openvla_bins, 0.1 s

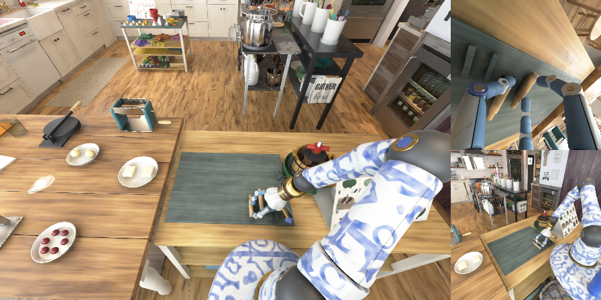R 135 247 798, -53 57 63, -85 -37 -37, 42, tips 0 -29 147, 25 14 147, -25 14 147. Base. Camera 795, 0 -68 -74

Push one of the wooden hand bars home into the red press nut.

128 125 125 128 128 128 75 128 128 128 128 128 128 128 128 128 128 128 128
